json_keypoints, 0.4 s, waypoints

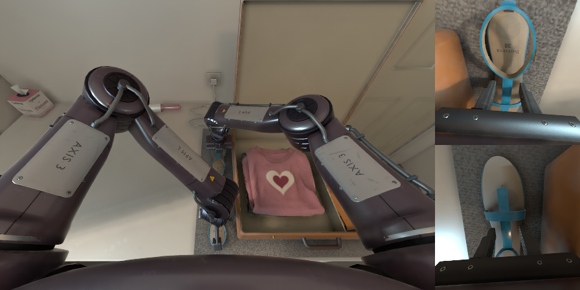R 589 -5 43, 10 0 -99, 5 -100 0, 42. L 314 3 43, 24 -1 -97, 5 100 0, 41. Base. Head 0 52. Camera 132 0 690, 62 0 -79, 0 -100 0
{"right": {"points": [577.1, -5.6, 162.0, 587.5, 25.8, 42.6, 590.9, -35.9, 42.7]}, "left": {"points": [284.8, 4.1, 158.9, 315.6, 33.4, 42.5, 312.7, -28.1, 42.5]}, "base": [0.0, 0.0, 0.000], "head": [0.001, 0.902]}

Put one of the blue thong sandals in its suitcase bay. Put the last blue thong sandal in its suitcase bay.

{"right": {"points": [577.5, -5.2, 161.2, 588.0, 23.7, 41.7, 591.2, -33.0, 41.8]}, "left": {"points": [283.9, 4.0, 158.0, 314.6, 30.7, 41.7, 311.9, -25.7, 41.7]}, "head": [0.003, 0.902]}
